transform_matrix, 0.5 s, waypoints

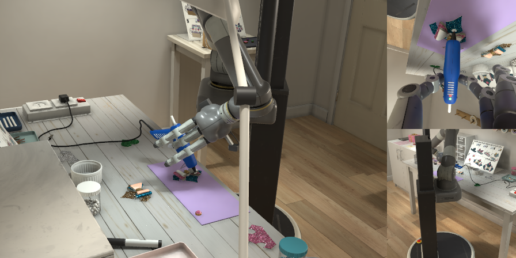R 183 483 870, 70 -32 -64, 41 91 -1, 28, tips 0 -28 175, 30 100 174, 0 24 178, -30 94 176. Base. Camera 74 1805 1478, 5 -92 -39, -100 -8 4
matrix: -0.582 0.410 0.702 0.183 0.256 0.912 -0.320 0.483 -0.772 -0.006 -0.636 0.870; gripper: 0.028; thumb: 0.000 -0.028 0.175; index: 0.030 0.100 0.174; middle: 0.000 0.024 0.178; ring: -0.030 0.094 0.176
base: 0.000 0.000 0.000

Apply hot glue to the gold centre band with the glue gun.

matrix: -0.544 0.404 0.735 0.184 0.237 0.915 -0.328 0.487 -0.805 -0.004 -0.593 0.850; gripper: 0.013; thumb: 0.000 -0.005 0.168; middle: 0.000 -0.010 0.162
